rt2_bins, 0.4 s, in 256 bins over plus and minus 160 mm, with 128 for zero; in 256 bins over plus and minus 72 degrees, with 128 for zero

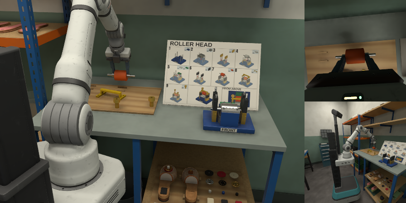R 696 221 112, 33 10 -94, 29 -96 0, 60. Base. Camera -446 -480 547, 83 38 -41, 42 -91 1

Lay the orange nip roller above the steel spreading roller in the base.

0 117 73 166 125 127 127 139 128 128 128
